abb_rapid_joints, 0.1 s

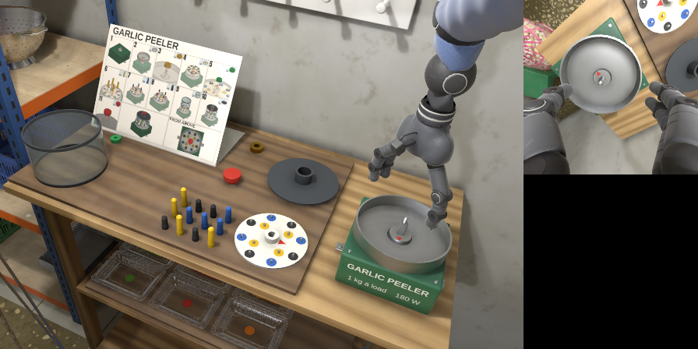R joints 99 50 -124 89 -61 5 55, 801 -460 198, 2 1 -100, 27 96 2, 129, tips 0 -77 177, 15 75 179, -15 74 179. Torso joints 914. Camera 114 -702 752, 57 53 -63, 72 -69 7
MoveAbsJ [98.6,49.8,-124.5,89.3,-60.7,5.2,55.0], vmax, fine, tool0;
g_MoveTo 129.1;
Set_thumb [0.0,-76.9,176.9];
Set_index [15.2,75.1,178.6];
Set_middle [-15.2,74.3,178.5];
Set_torso [913.6];

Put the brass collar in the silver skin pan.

MoveAbsJ [98.5,47.7,-125.0,89.8,-59.8,5.3,52.6], vmax, fine, tool0;
g_MoveTo 114.6;
Set_thumb [0.0,-70.9,176.9];
Set_index [15.2,65.1,178.6];
Set_middle [-15.2,63.3,178.5];
